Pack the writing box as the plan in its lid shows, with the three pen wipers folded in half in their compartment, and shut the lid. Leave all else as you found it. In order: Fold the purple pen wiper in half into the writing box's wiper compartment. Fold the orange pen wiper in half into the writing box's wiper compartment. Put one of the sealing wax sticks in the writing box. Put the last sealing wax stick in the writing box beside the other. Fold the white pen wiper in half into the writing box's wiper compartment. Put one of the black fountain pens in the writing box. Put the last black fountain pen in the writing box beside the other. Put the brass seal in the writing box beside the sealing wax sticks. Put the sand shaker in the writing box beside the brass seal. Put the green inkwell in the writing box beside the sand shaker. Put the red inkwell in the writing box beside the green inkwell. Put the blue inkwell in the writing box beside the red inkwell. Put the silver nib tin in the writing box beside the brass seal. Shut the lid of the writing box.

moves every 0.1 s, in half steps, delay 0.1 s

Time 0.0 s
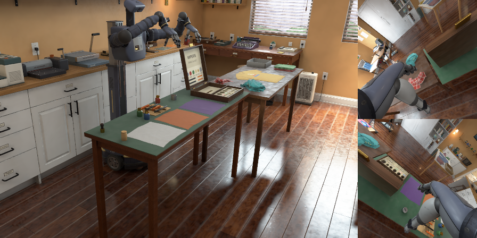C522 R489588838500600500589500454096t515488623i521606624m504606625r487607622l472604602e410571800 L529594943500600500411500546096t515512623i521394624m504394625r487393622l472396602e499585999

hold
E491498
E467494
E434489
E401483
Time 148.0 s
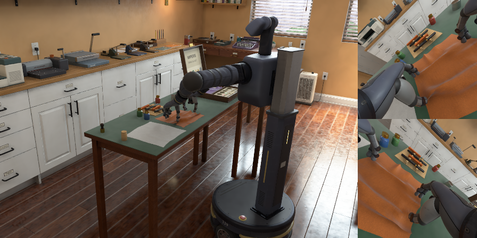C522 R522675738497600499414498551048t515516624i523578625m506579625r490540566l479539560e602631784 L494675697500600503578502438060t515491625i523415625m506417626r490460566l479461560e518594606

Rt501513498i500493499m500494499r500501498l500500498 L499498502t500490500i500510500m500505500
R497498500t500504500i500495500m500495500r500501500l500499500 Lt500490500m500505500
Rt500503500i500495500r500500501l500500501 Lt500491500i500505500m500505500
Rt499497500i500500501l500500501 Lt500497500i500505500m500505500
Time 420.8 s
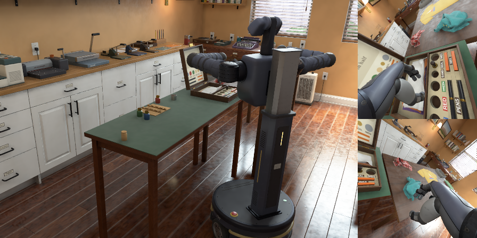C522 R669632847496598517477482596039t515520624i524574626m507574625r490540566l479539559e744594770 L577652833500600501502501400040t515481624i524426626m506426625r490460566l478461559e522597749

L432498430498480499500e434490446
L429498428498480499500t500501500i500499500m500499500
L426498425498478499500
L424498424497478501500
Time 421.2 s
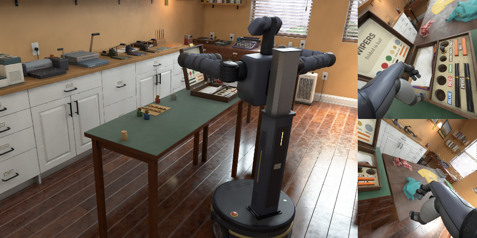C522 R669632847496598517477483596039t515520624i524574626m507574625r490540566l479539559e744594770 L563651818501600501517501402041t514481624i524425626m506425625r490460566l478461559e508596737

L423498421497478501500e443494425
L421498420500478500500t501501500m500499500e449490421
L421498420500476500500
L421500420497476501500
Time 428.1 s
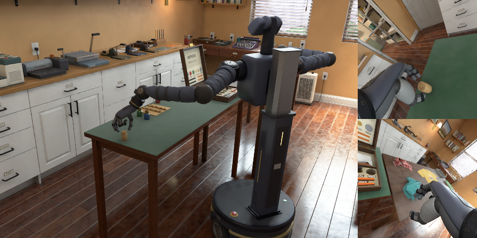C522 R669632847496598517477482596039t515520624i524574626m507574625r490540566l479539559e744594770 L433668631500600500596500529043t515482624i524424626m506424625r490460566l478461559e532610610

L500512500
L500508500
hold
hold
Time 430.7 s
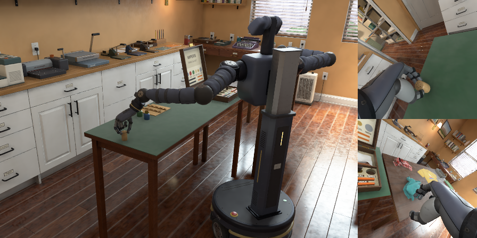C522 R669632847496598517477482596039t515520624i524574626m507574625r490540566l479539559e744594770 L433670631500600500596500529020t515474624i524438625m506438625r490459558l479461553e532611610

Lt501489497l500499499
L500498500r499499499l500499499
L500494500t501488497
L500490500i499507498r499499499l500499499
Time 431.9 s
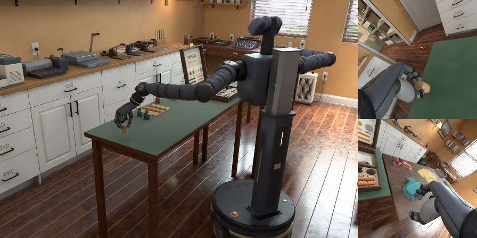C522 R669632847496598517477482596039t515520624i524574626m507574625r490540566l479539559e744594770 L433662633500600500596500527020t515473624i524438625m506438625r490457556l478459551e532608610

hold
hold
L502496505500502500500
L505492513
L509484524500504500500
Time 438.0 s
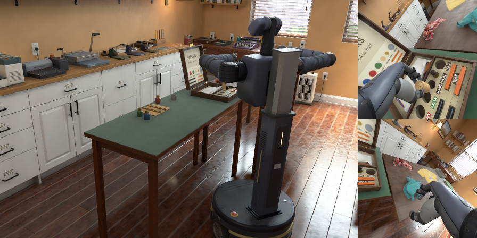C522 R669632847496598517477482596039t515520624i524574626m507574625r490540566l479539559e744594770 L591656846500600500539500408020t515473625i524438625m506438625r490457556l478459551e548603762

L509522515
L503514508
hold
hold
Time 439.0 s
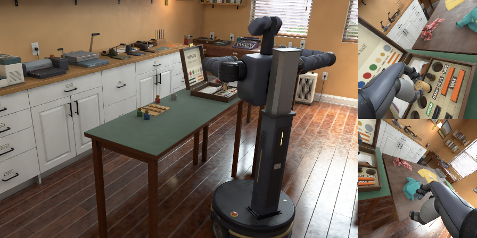C522 R669632847496598517477482596039t515520624i524574626m507574625r490540566l479539559e744594769 L593660848500600500540500408020t515473625i524438625m506438625r490457556l478459551e551606762

hold
Lt503488497i498509497m500504499
hold
hold
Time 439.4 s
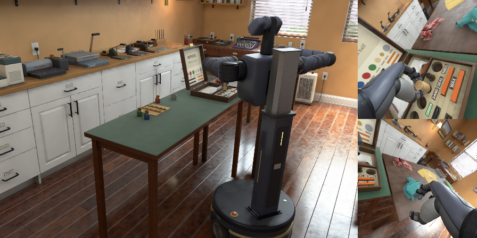C522 R669632847496598517477482596039t515520624i524574626m507574625r490540566l479539559e744594769 L592660848500600500540500408020t516473625i524438625m506438625r490457556l478459551e551606762

hold
L501500498
hold
hold
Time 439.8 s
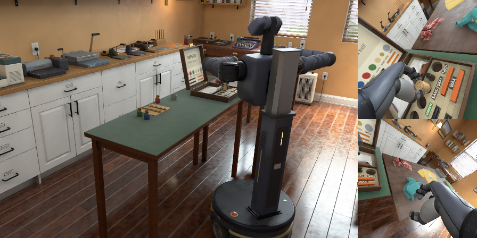C522 R669632847496598517477482596039t515520624i524574626m507574625r490540566l479539559e744594769 L593660848500600500540500408020t516473625i524438625m506438625r490457556l478459551e551606762

hold
L498502499
L496504500t501488497
L496506500
L498506499
L500506500
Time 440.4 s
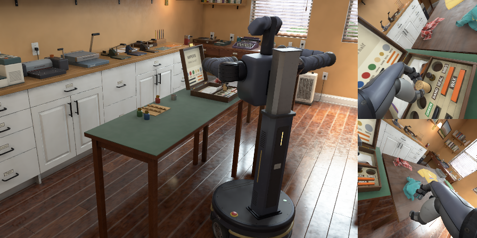C522 R669632847496598517477482596039t515520624i524574626m507574625r490540566l479539559e744594770 L592661848500600500540500408020t516473625i524438625m506438625r490457556l478459551e551607762

L500506500
L500506500
L500506500
hold
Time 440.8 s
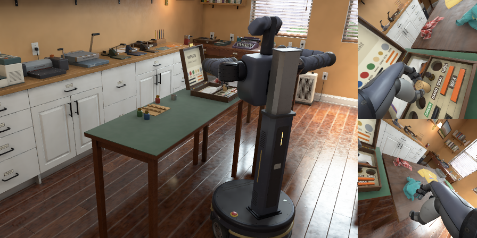C522 R669632847496598517477482596039t515520624i524574626m507574625r490540566l479539559e744594769 L592663848500600500540500408020t516473625i524438625m506438625r490457556l478459551e551608762

hold
hold
L501502498
L501508498
L500512500t500488497
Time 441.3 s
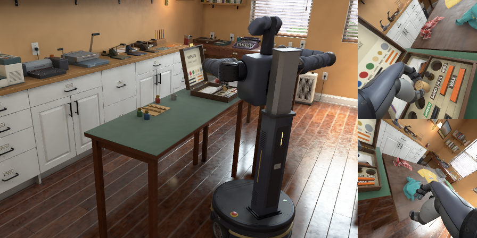C522 R669632847496598517477482596039t515520624i524574626m507574625r490540566l479539559e744594769 L592664848500600500540500408020t516473625i524438625m506438625r490457556l478459551e551608762

L500512500
L500510500
L500508500
L500506500
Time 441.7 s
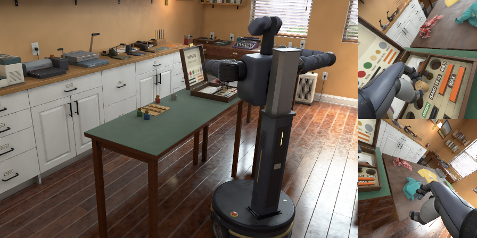C522 R669632847496598517477482596039t515520624i524574626m507574625r490540566l479539559e744594769 L592666848500600500540500408020t514473624i524438625m506438625r490457556l478459551e552609762

L501504498
hold
L498500499
hold
hold
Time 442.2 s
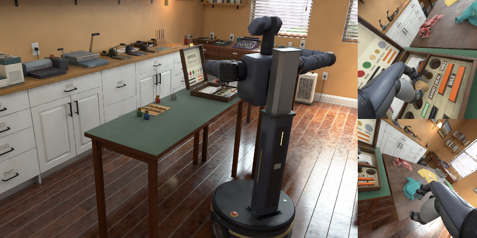C522 R669632847496598517477482596039t515520624i524574626m507574625r490540566l479539559e744594769 L592667848500600500540500408020t514473624i524438625m506438625r490457556l478459551e551610762

L500500500t502491498i499506498m500503499
Lt501497499i500502499m500501499
Lt500501500i500499500m500499500
Lt500502500i500498500m500498500
Lt500503500i500497500m500496500
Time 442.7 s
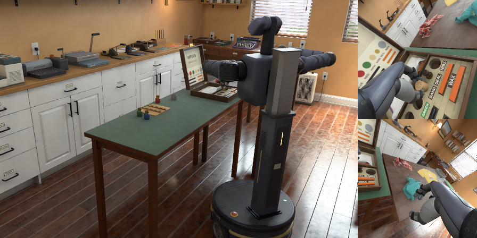C522 R669632847496598517477482596039t515520624i524574626m507574625r490540566l479539559e744594769 L592667848500600500540500408022t515475625i524437625m506437625r490457556l478459551e551610762

Lt500504500i500496500m500495500
Lt500507500i500490500m500490500r500500503l500500503
Lt500504500r500501504l500501503
Lt500501500r500502507l501502506
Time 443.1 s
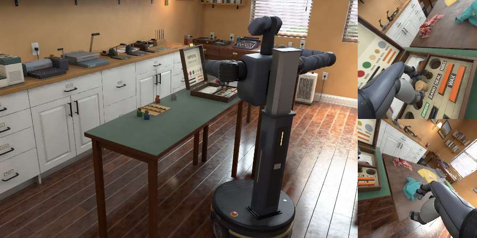C522 R669632847496598517477482596039t515520624i524574626m507574625r490540566l479539559e744594769 L592667848500600500540500408036t515481625i524429625m506429625r490458558l478459552e552610762

Lr500501504l500501503
Lr500499503
Lr500500502l500500502
Lr500500502
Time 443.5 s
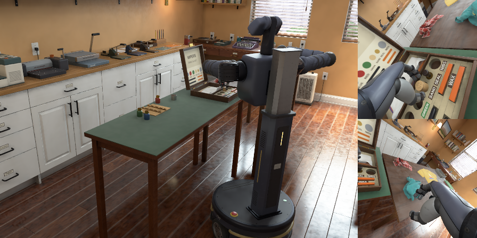C522 R669632847496598517477482596039t515520624i524574626m507574625r490540566l479539559e744594769 L592667848500600500540500408039t515480625i524426625m506426625r490459564l478460557e552610762

hold
Lr500501501l501500501
Lr500501501l501500501
L500496500r500501501
L500492500l500501501
L500484500
L499476497
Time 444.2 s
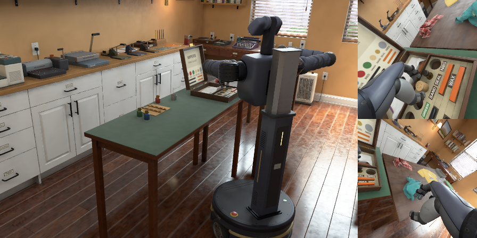C522 R669632847496598517477482596039t515520624i524574626m507574625r490540566l479539559e744594769 L592666848500600500540500408039t515480625i524426625m506426625r490460566l479461559e551609762

L499472497
L497470497498498499500
L491468492
L480468481500498500500e466476492
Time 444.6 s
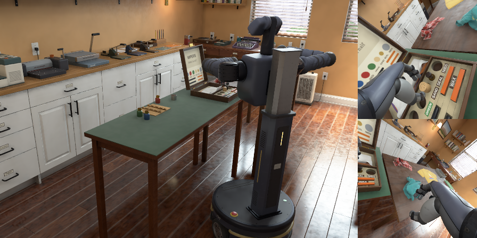C522 R669632847496598517477482596039t515520624i524574626m507574625r490540566l479539559e744594769 L592660848500600500540500409039t515480625i524426625m506426625r490460566l478461560e550606762

L467470466500496500500
L454472456500492500500
L450482450500492500500
L450488450500492500500
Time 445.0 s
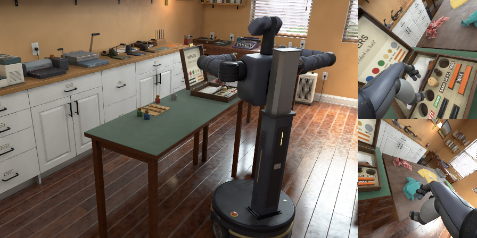C522 R669632847496598517477482596039t515520624i524574626m507574625r490540566l479539559e744594769 L584654840500600500544500410039t515480625i524426625m506426625r490460566l478461560e537602758

L446494448498492499500e437494469
L440496446498492499500e435494463
L435498444498490499500e433492458
L432498440498488499500
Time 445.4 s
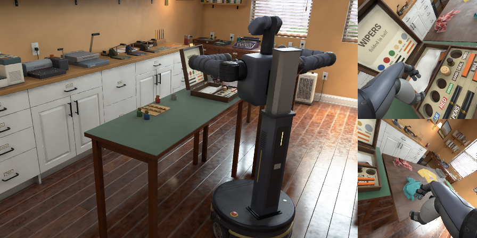C522 R669632847496598517477482596039t515520624i524574626m507574625r490540566l479539559e744594769 L572653829500600500549500413039t515480625i524426625m506426625r490460566l478461560e523601750

L428498439498488499500
L425498435500488500500
L423500432499488502500e434496435
L419498430497486501500e440490433
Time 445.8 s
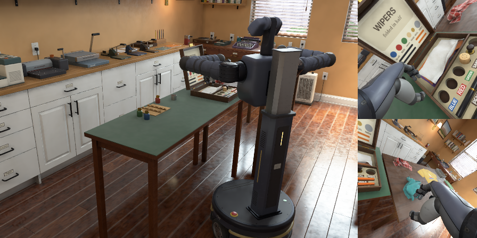C522 R669632847496598517477482596039t515520624i524574626m507574625r490540566l479539559e744594770 L557652816501600501557500418039t515480625i524426625m506426625r490460566l478461560e509601738

L416498431498486499500
L416500431498486499500
L416500431500484500500
L415500429499484502500
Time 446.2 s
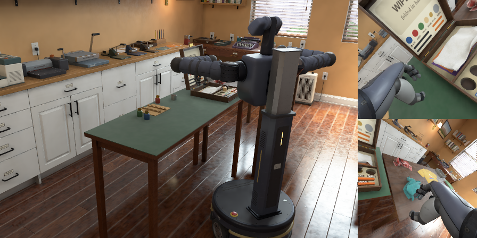C522 R669632847496598517477483596039t515520624i524574626m507574625r490540566l479539559e744594769 L539652801501600500565500424039t515480625i524426625m506426625r490460566l478461560e497601721

L415500429497486501500e459494408
L416498431498486499500e467488410
L418498432500484500500
L420500433500484500500
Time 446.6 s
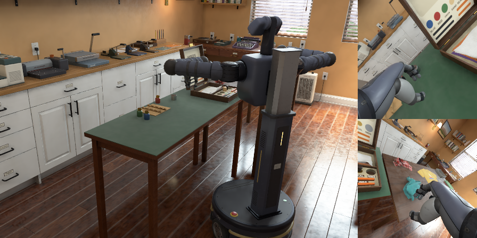C522 R669632847496598517477482596039t515520624i524574626m507574625r490540566l479539559e744594769 L521652786501600500573500432039t515480625i524426625m506426625r490460566l478461560e490600701

L419500435500486500500
L418500437498486499500
L417500436497484501500
L417500436499482502500
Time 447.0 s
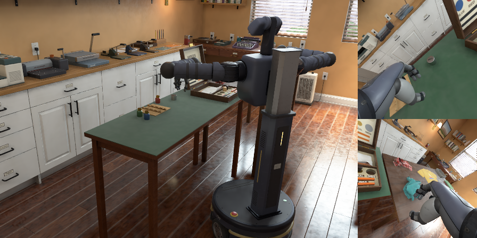C522 R669632847496598517477482596039t515520624i524574626m507574625r490540566l479539559e744594769 L504652772501600500580499440039t515480625i524426625m506426625r490460566l478461560e488600682

L415502435500482500500
L413502434500482500500
L413502434500482500500
L414502437500482500500
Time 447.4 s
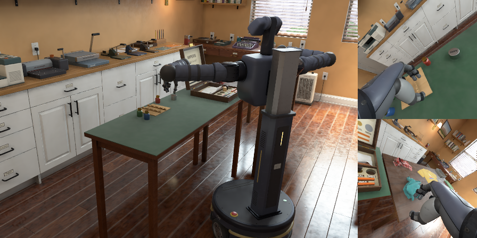C522 R669632847496598517477482596039t515520624i524574626m507574625r490540566l479539559e744594769 L485652758501600500587500452039t515480625i524426625m506426625r490460566l478461560e490600664

L418504438500482500500
L421504440499482502500
L425504442499484502500
L430504444500486500500
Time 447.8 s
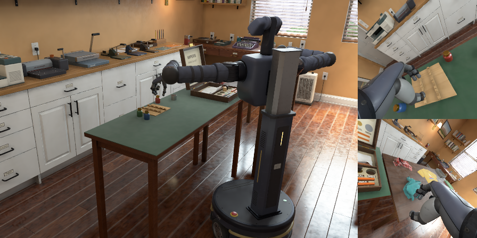C522 R669632847496598517477482596039t515520624i524574626m507574625r490540566l479539559e744594769 L468653745500600500593500463039t515480625i524426625m506426625r490460566l478461560e493599653

L439504445500488500500
L444506448500490500500
L447508451500492500500
Re502500501 L450510455499492502500e513504475
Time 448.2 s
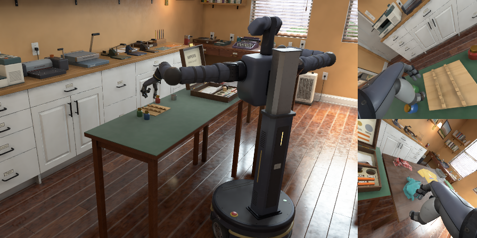C522 R669632847496598517477482596039t515520624i524574626m507574625r490540566l479539559e744594769 L455654733501600500596499471039t515480625i524426625m506426625r490460566l478461560e496599646

L455514457499494502500
L460518461500494500500
L467520464500496500500
L473516471502496501500
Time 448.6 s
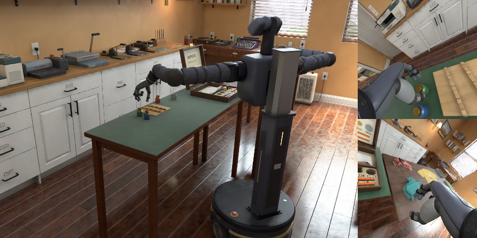C522 R669632847496598517477482596039t515520624i524574626m507574625r490540566l479539559e744594769 L446658725501600500597499476039t515480625i524426625m506426625r490460566l478461560e498599642

L483510479
L490506487
L496504494
hold
